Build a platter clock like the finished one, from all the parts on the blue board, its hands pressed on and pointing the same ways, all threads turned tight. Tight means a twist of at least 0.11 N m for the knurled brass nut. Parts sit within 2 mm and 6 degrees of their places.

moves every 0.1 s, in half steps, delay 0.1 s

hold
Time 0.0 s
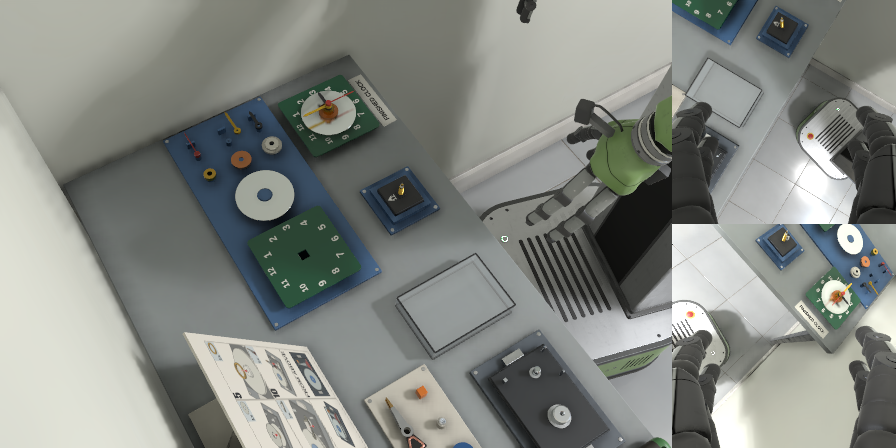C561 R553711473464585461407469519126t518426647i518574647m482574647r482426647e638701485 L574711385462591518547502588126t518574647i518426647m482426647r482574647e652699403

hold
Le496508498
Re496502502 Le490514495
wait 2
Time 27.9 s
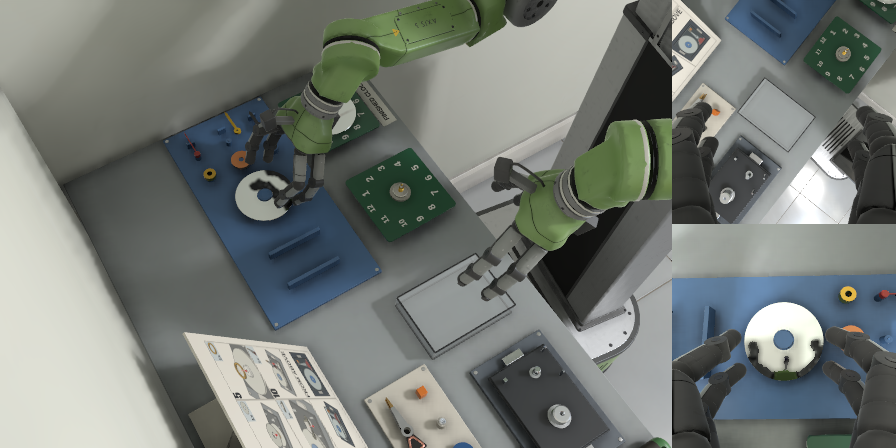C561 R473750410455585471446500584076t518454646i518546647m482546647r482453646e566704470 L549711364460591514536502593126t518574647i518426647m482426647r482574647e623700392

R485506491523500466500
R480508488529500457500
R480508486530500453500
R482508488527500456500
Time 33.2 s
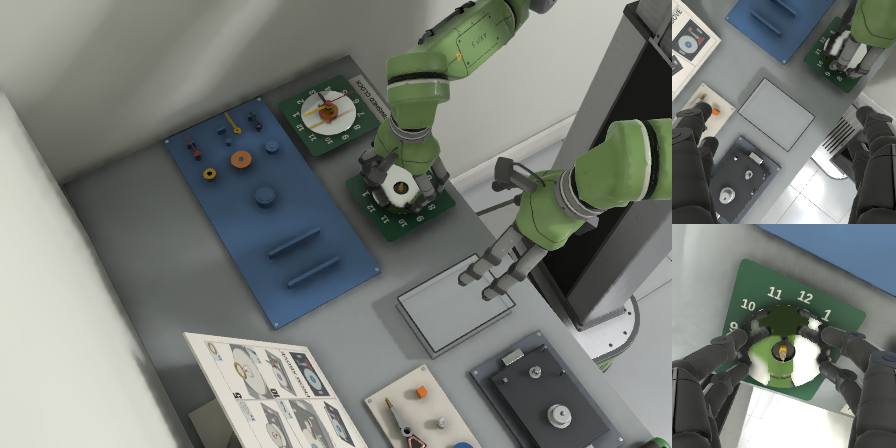C561 R523751409500600500416500555067t519459647i518542647m482543647r482456647e569697470 L549711364460591514536502593126t518574647i518426647m482426647r482574647e623700392

R502508500
R502506500
R502506500500494500500
R502506502500488500500
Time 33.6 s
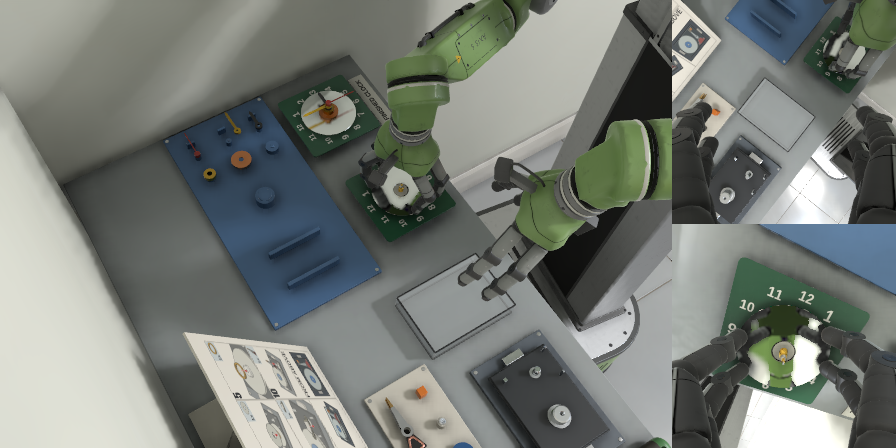C561 R523752409500600500416500554067t519459647i518542647m482543647r482456647e569698470 L549711364460591514536502593126t518574647i518426647m482426647r482574647e623700392

R502510502500480500500
R502512502500474500500
R502512502500470500500
R502510502500468498500
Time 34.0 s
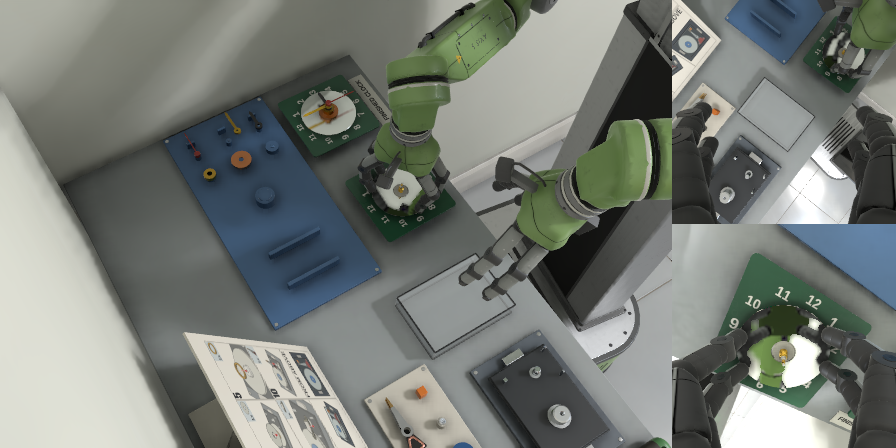C561 R523753409499600500408500540067t519459647i518542647m482543647r482456647e569697470 L549711365460591514536502593126t518574647i518426647m482426647r482574647e623700392

R502506502500470498500
R502504502500476500500
R502502502500484500500
R502500502500492500500
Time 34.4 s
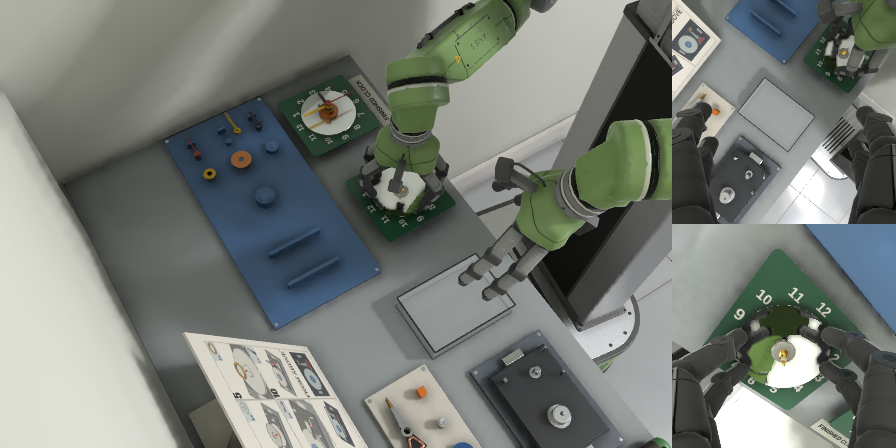C561 R523753409500600500402500522067t519459647i518542647m482543647r482456647e569697470 L549711364460591514536502593126t518574647i518426647m482426647r482574647e623700392

R500500502500496500500
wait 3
Rt500509499i500487499m500487499r500514499
R502498502t500503500i500494500m500493500r500508500
Rt500496500i500502500m500501500r500500501
Rt500494500i500505500m500504500r500497500
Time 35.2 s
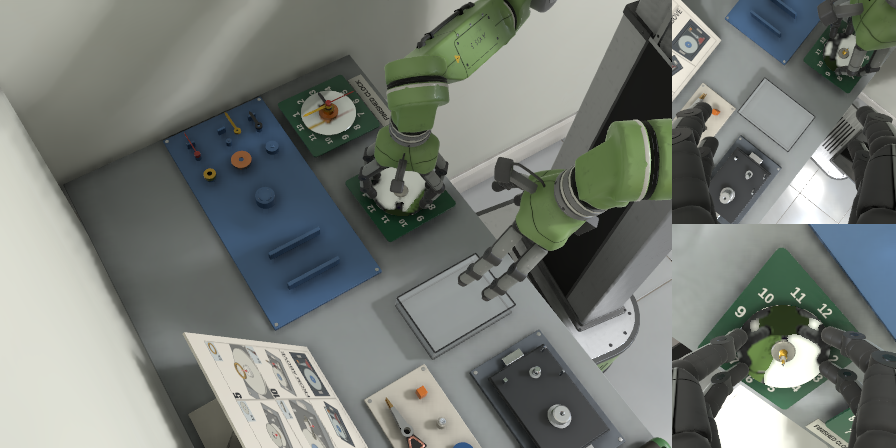C561 R523753409500600500402500519067t519459647i518542647m482543647r482456647e569697470 L549711364460591514536502593126t518574647i518426647m482426647r482574647e623700392

Rt500493500i500506500m500505500
Rt500496500r500497499
Rt500499500i500501500m500502500r500499500
R500496500
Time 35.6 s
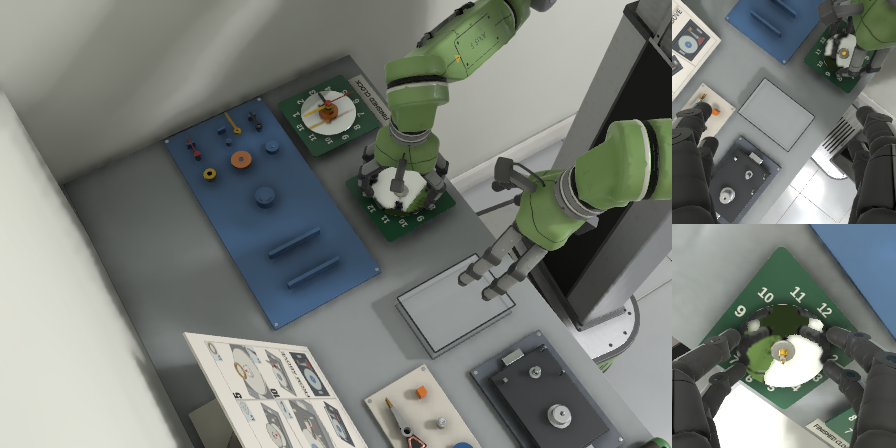C561 R523753409500600500402500519079t519453647i518547647m482547647r482453647e569697470 L549711365460591514536502593126t518574647i518426647m482426647r482574647e623700392

R502476500
R500456502
R487446504499506504500
R472450509497514507500
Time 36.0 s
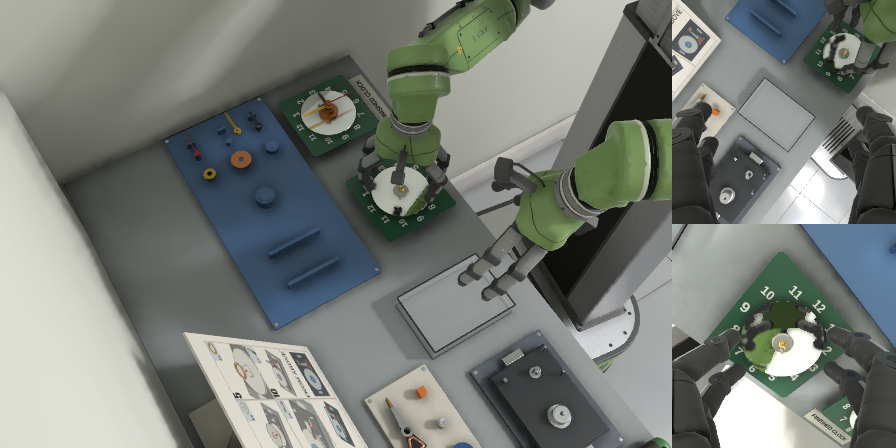C561 R522747409500600499402500520078t519453647i518547647m482547647r482453647e569695470 L549711364460591514536502593126t518574647i518426647m482426647r482574647e623700392

R450472515493524513500
R429496521490532518500
R418508525488536520500
R413510526486538520500
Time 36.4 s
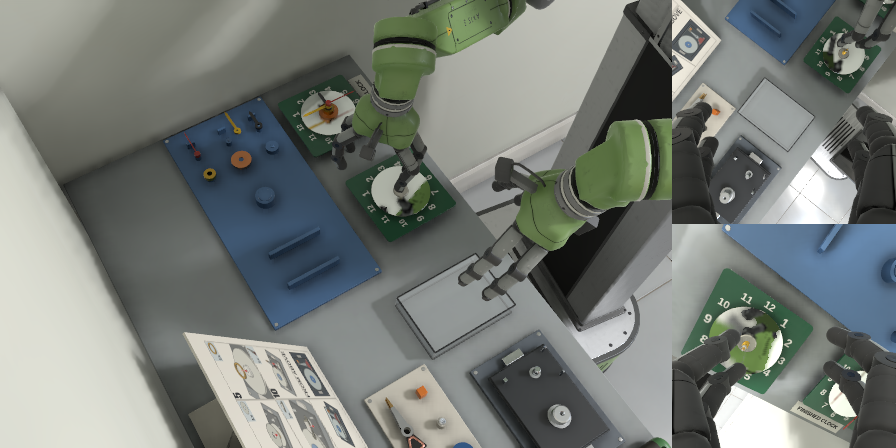C561 R510742412489599495408492539078t519453647i518547647m482547647r482453647e569695470 L549711364460591514536502593126t518574647i518426647m482426647r482574647e623700392

R414508524484540521500
R416510524482538521500
R416510524480536521500
R414510524478538520500
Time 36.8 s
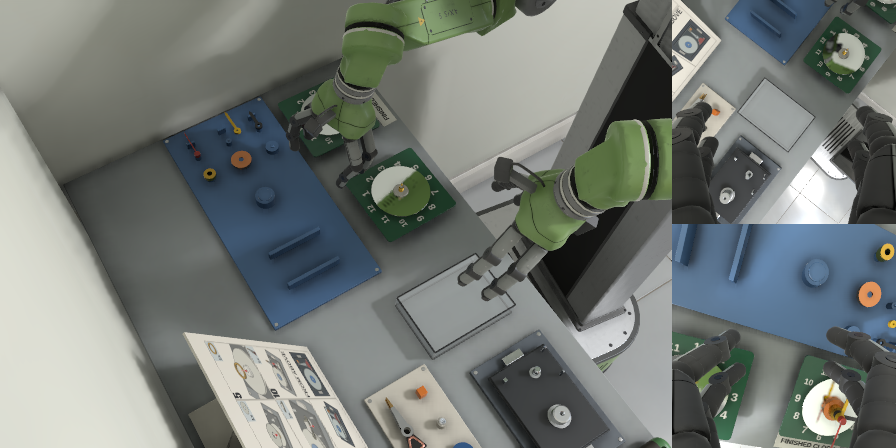C561 R490744417473595488425486564078t519453647i518547647m482547647r482453647e568699471 L549711364460591514536502593126t518574647i518426647m482426647r482574647e623700392

R413510526476538518500
R415510526474536517500
R420508523474532517500
R427508520477528516500
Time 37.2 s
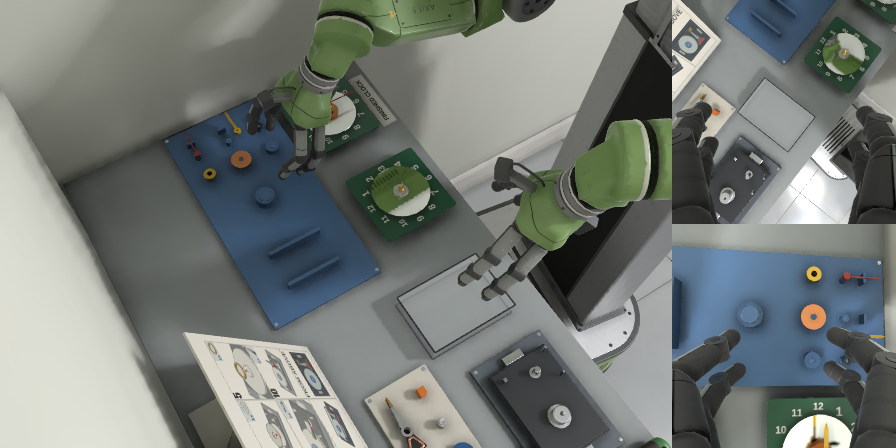C561 R471746423457588481446492584078t519453647i518547647m482547647r482453647e566701470 L549711365460591514536502593126t518574647i518426647m482426647r482574647e623700392

R444506516481522513500
R465504512486514508500
R480502506493508505500
R491500502497504504500
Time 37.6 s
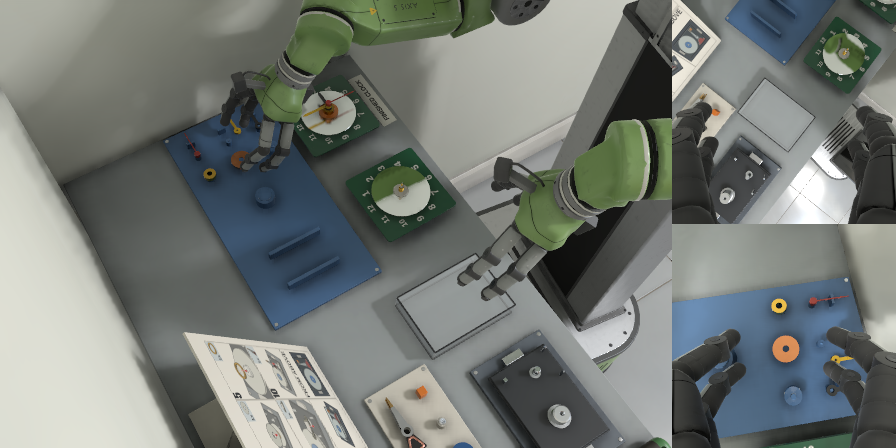C561 R460748426448583477459500591078t519453647i518547647m482547647r482453647e563703470 L549711365461591514536502593126t518574647i518426647m482426647r482574647e623700392

hold
hold
hold
hold
R489514494t500503500i500498500m500497500r500502500
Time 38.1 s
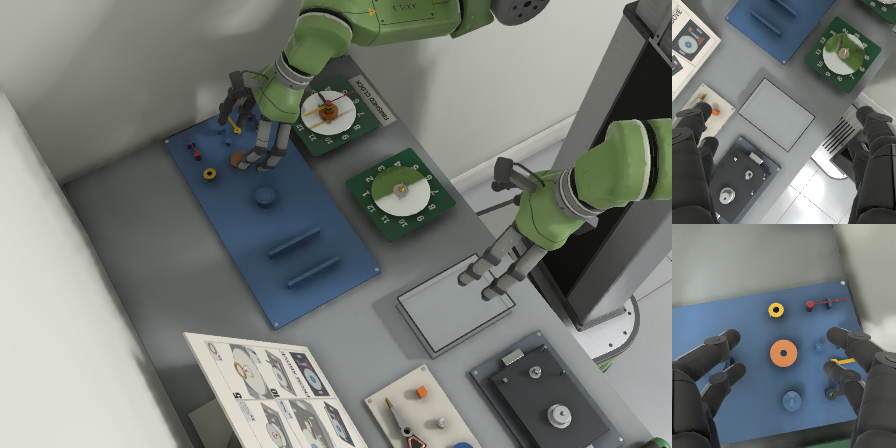C561 R459748426447582477460500592078t519453647i518547647m482547647r482453647e563703470 L549711365460591514536502593126t518574647i518426647m482426647r482574647e623700392

R476528489t500509500i500492500m500492500r500508500
R480532490t500512500i500488500m500488500r500512500
R491530496t500511500i500488500m500488500r500512500
R498518500t500511500i500488500m500488500r500512500
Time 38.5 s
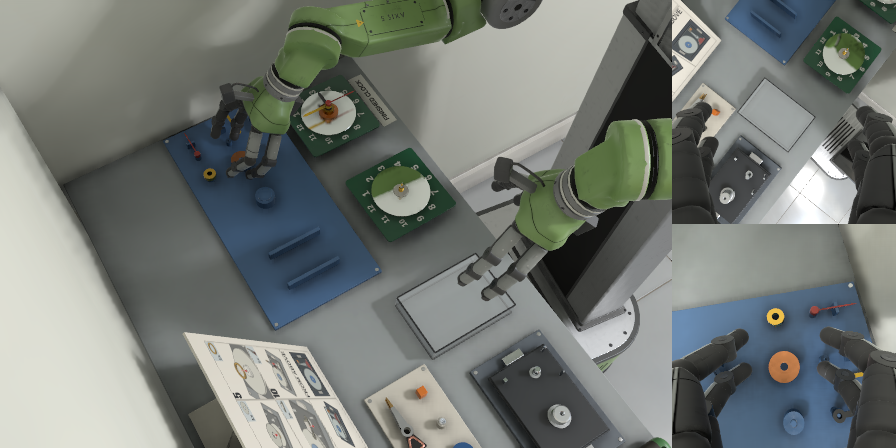C561 R455753424447582477460500592060t519462647i518539647m482539647r482461647e559703468 L548711364461591514536502593126t518574647i518426647m482426647r482574647e623700392

Rt500503499i500496499m500496499r500504499
Rt500507498i500490498m500490498r500510498
R502498500t500503500i500497500m500497500r500503500
Rt500504500i500496500m500496500r500505500
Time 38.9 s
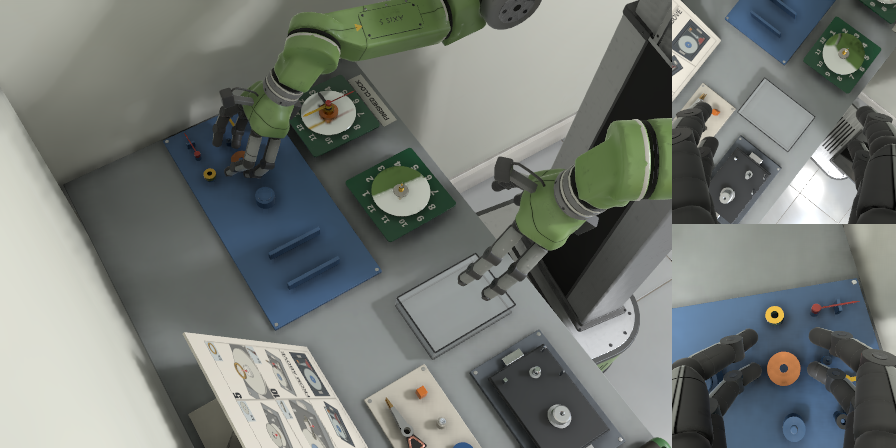C561 R455755424447582477460500592042t519471646i518529646m482529646r482471646e559703468 L549711365460591514536502593126t518574647i518426647m482426647r482574647e623700392

Rt500500501i500500501m500500501r500500501
R500500500t500505500i500494500m500494500r500506500
Rt500510500i500489500m500489500r500511500
R502500500498502500500t500509500i500492500m500492500r500508500
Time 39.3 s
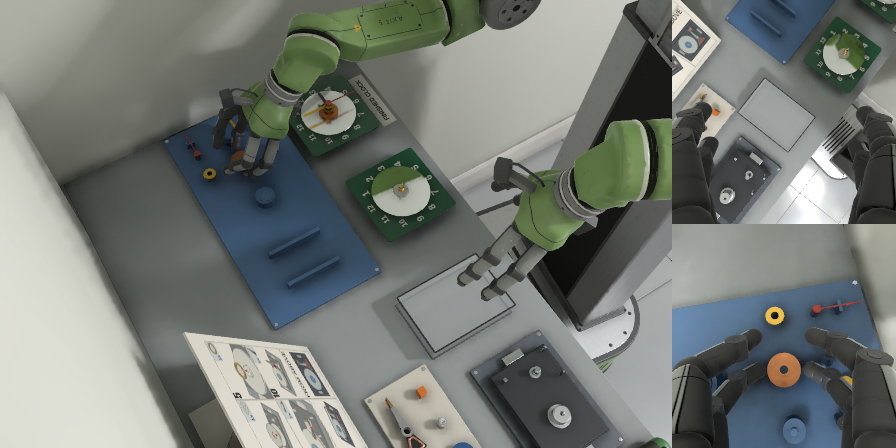C561 R455755424447582477460500592035t519475646i518525646m482525646r482475646e559703468 L548711364461591514536502593126t518574647i518426647m482426647r482574647e623700392

Rt500502500i500496499m500496499r500504499
R504500501500500500500t500501498i500494497m500491496r500509496
Rt500503497i500492496m500488495r500512495
Rt500504498m500488496
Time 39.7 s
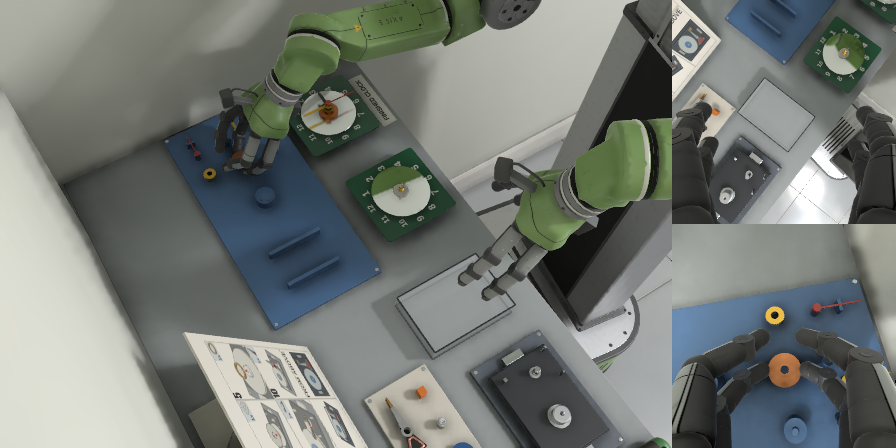C561 R455755424447582477461500592020t519481645i518517645m482523646r482478646e559703468 L549711365460591514536502593126t518574647i518426647m482426647r482574647e623700392

Ri500496499
hold
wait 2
R500498502
R500492502
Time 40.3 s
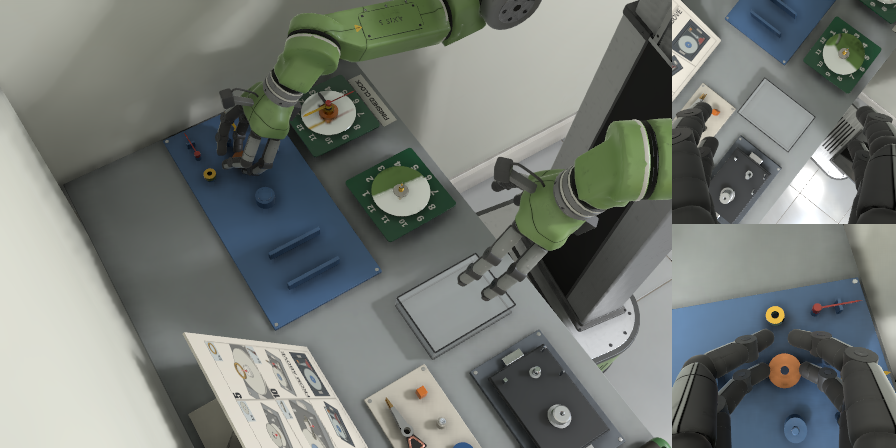C561 R455755424447582477461500592011t519484644i518511643m482522646r482478646e559703468 L549711365460591514536502593126t518574647i518426647m482426647r482574647e623700392

R502486500
R502474500
R502468500
R502478502
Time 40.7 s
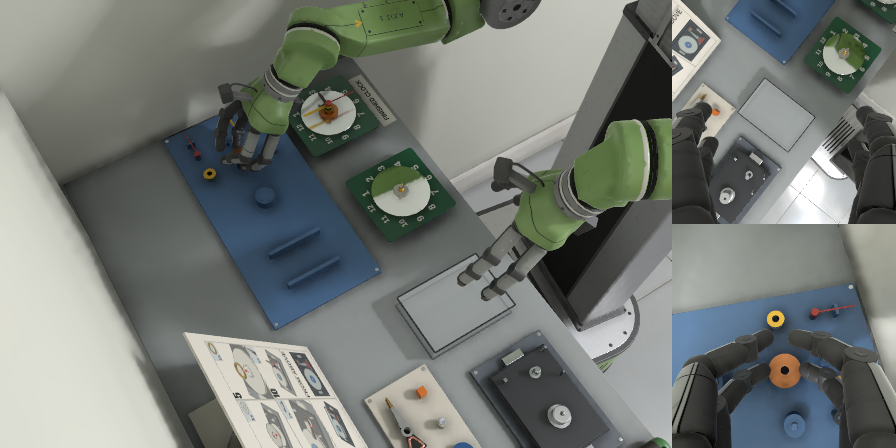C561 R455751424447582477461500592011t519484644i518511643m482522646r482479646e559703468 L549711365461591514536502593126t518574647i518426647m482426647r482574647e623700392

hold
hold
Rt500504499i500496499m500492498r500508498
hold
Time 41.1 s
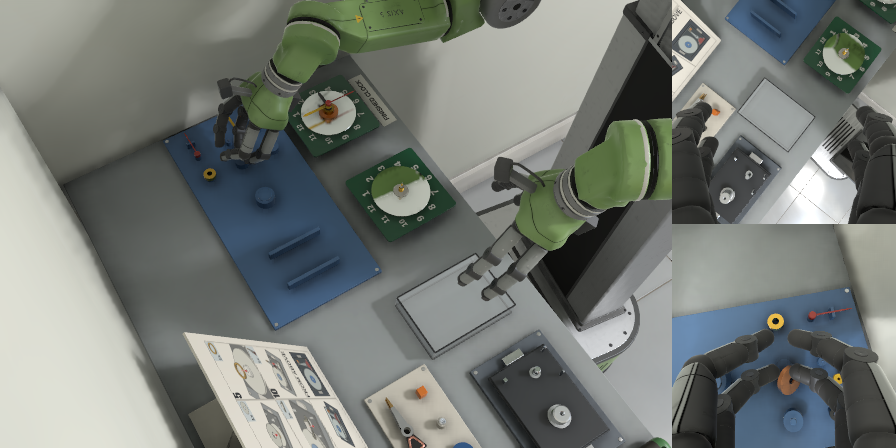C561 R455750424447582477461500592011t519484644i518511643m482512643r482488642e559703468 L549711365461591514536502593126t518574647i518426647m482426647r482574647e623700392

Rt500499503i500505504m500505504r500495504
Rt500495503i500505504m500506504r500494504
Rt500498502i500501502m500501502r500498502
R513492505t500497500i500501500m500501500r500498500
